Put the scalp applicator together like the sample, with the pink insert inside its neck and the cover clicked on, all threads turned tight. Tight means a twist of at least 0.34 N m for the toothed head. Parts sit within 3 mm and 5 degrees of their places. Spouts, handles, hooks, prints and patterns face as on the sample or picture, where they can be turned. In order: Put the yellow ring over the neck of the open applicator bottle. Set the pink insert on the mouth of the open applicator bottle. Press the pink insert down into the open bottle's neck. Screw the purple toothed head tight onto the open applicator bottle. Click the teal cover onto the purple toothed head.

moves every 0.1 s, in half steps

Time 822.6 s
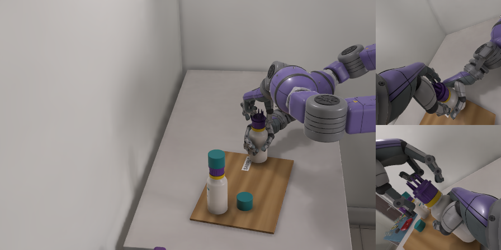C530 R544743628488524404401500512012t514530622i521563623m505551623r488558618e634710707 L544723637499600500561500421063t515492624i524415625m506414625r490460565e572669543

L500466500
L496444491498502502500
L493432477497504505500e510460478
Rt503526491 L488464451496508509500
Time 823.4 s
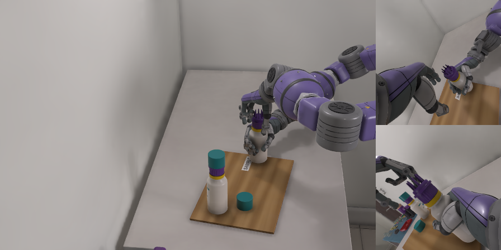C530 R543743628487524404401500513012t514531622i521563623m505551623r488558618e635710707 L539719618489599495552501415063t515492624i524415625m506414626r490460566e577667528

L481554418494512511500e532520436
L480558414492512512500
L479554417492510512500
L481554418492510510500
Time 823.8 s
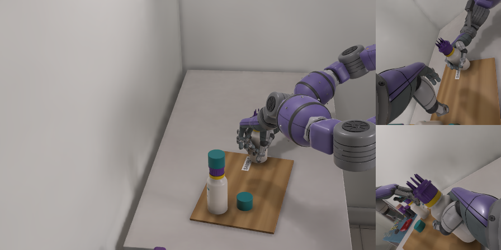C530 R544743628487524404401500513012t514531622i521563623m505551623r488558618e634710707 L535731601480598491545501411063t515492624i524415625m506414626r490460566e584672515

L481556416492512510500
Rt504526491 L481558420494512511500
L482558424494512511500
L487548449494508509500e518508480
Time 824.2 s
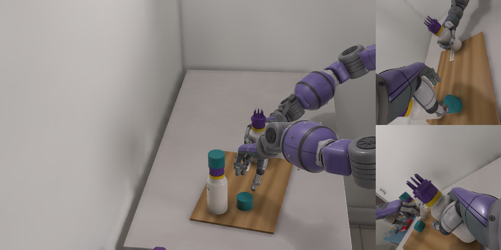C530 R544743628487524404401500513012t515530622i521563623m505551623r488558618e634710707 L531743584472595489537500407063t515492624i524415625m506414626r490460566e591676507

L495536476495506505500
L498522492
hold
hold
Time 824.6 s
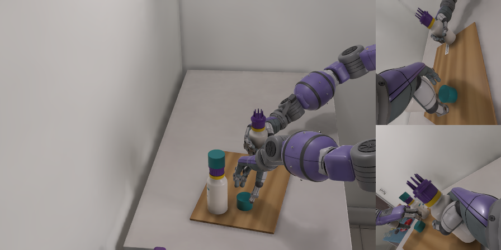C530 R543743628487524404401500513012t515530622i521563623m505551623r488558618e634710707 L530748580469594488534499406063t515492624i524415625m506414626r490460566e592677506

hold
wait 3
L498498500
hold
L498500500500500502500
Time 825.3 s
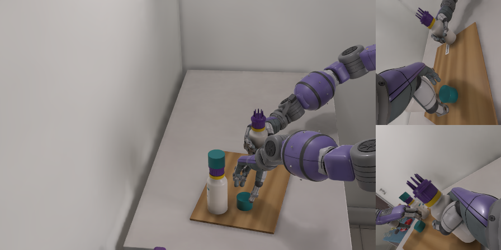C530 R543743628487524404401500513012t515530622i521563623m505551623r488558618e634710707 L530747581469594488534499406063t515492624i524415625m506414626r490460566e592677506

hold
hold
R500500500 L500508500
R500502500498500502500 L500516500
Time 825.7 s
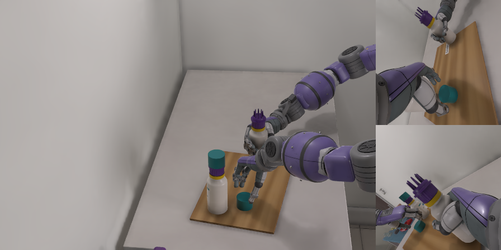C530 R543743628487524404401500513012t515530622i521563623m505551623r488558618e634710707 L530749581468594488534499406063t515492624i524415625m506414626r490460566e592677506

R500504500495500503500 L500526500
R500504500492500502500 L500530500
R500502500494500501500 L500526500
R500502500 L500518500
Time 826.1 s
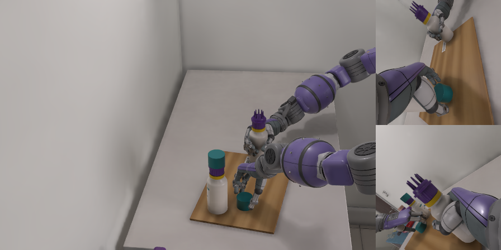C530 R544744628487520403401499513012t515530622i521563623m505551623r488558618e635713706 L530754581468594488534499406063t515492624i524415625m506414626r490460566e591680507

hold
hold
hold
Lt500494500i500507500m500506499
Lt500488500i500512500m500511499
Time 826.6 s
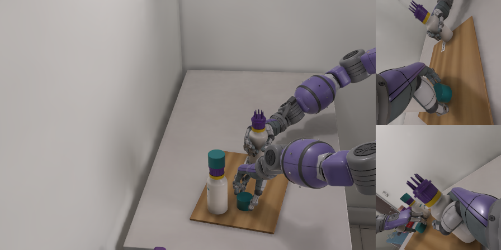C530 R543744628487520403401499513012t515530622i521563623m505551623r488558618e636714706 L530755581468594488534499406057t515490624i524418625m506418625r490460566e591680507

Lt500488500i500513500m500512500
Lt500489500i500512500m500512500
Lt500498500i500504500m500511500
Lt500493499i499502500m500501499r500500499
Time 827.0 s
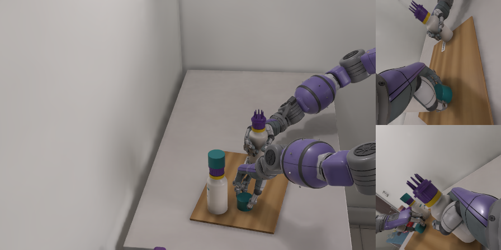C530 R543744628487520403401499513012t515530622i521563623m505551623r488558618e636714706 L530754581468594488534499406041t515484625i525428625m506429626r490460566e591680507

Lt501482497i498505499m500503498r500500497
Lt501481496
L500492502t502481496i499509498m500508497r500500497
L501474504500502500500i499511498m500510497r500500497
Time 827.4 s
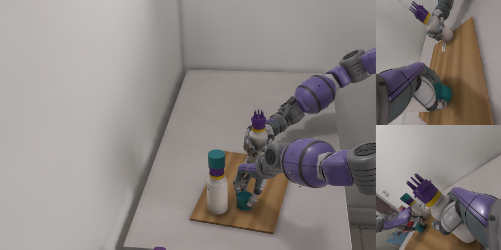C530 R543744628487520403401499513012t515530622i521563623m505551623r488558618e636714706 L530754581468594488534499406039t515480624i524426625m506426625r490460563e591680507

L504452518500504500500t501484497
L510432539500506500500r500500497
L516424556500508500500e483472518
R500500500 L518422566500508500500t501482496i499510498r500499497e477466525
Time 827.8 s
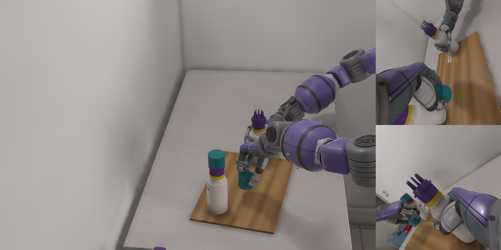C530 R543744628487520403401499513012t515530622i521563623m505551623r488558618e636714706 L531741588468594489530499405039t515481624i524427625m506427625r490459559e590676508

L518428568500506498500
L519432570500506498500
L519426572502508500500m500508498r500499498
L519430570502508500500
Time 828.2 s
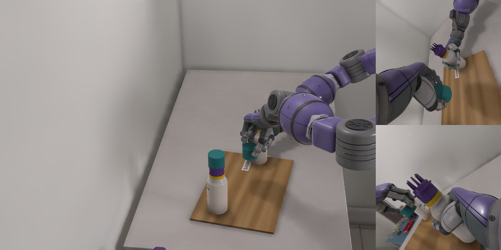C530 R543744628487520403401499513012t515530622i521563623m505551623r488558618e636714706 L536724604468594491525500403039t515481624i524427625m507427625r490458557e584670515

L519430570500508500500
L519432570500508500500
L520432576500508500500e475462556
L521438579500508500500e477458564
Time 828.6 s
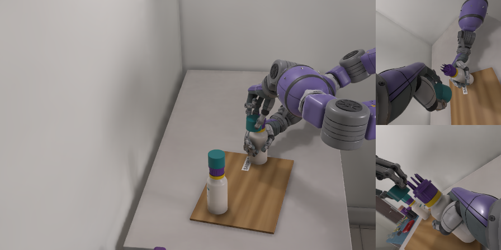C530 R543744628487520403401499513012t515530622i521563623m505551623r488558618e636714706 L540710620467594493519499402039t515481624i524427625m507427625r490458556e579663526

L523452583500508500500
L524476587500506500500
L522490577502506500500
L515506552
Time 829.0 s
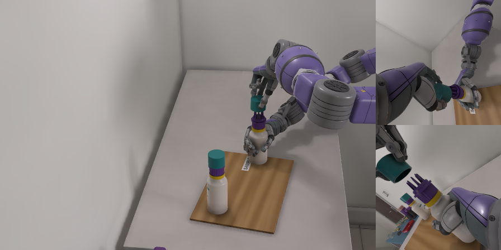C530 R543744629487520403401499513012t515530622i521563623m505551623r488558618e636714706 L545705636468594494515499401039t515481624i524427625m507427625r490458556e574658540

L507510523500502502500
L502508508500502502500
hold
L500500500
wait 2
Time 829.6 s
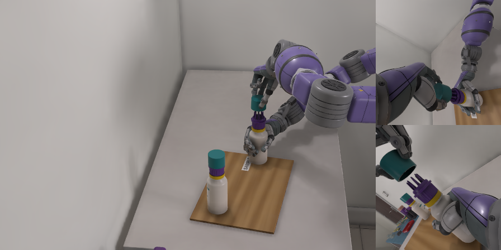C530 R543744628487520403401499513012t515530622i521563623m505551623r488558618e636714706 L545707638467594495514500401039t515481624i524427625m507427625r490458556e573659543

R500500500498500500500t502514496i500495499m500498499r500498499 L500506498t503475494i498514497m499512497r500499500
Rt500501500i500501500m500499500r500499500 L502512498t503473493i498515497m499513496
Rt500499500m500501500r500501500 L502522500t503472493m499514496
Rt500499500i500501500m500502500r500502500 L502528500
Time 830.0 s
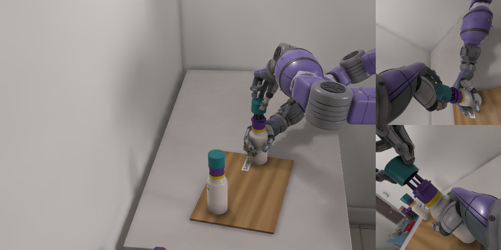C530 R543744628487519403401499513017t515527622i521565623m505552623r488558618e636714705 L545709638467594495514500401038t516481624i524427626m506427625r490457556e573660543

Ri500501500m500503500r500503500 L502530500i498515496m500513496e498508500
Rt500500499i500502500m500503500r500503500 L500528498t502472492
Rt500492501i500511501m500515501r500512502 L500522498
Rt500483502i500521502m500525502r500515503 L500522500
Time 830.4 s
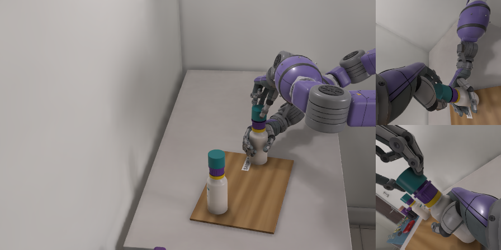C530 R543744628487519403401499513030t515522623i521572624m505562624r488566619e636714705 L545715638467594495514500401038t516481624i524428625m506428625r490457556e573662543

Rt500477502i499527501m500528502r499521503 L500520500
Rt500482501i500519501m499519501r499517502 L500522500
Rt500492500i500507500m499513500r499515500 L500526498t503468491i498516496m500515495
Rt500499500i500498500 L500532498t505464488i498518495m500516494
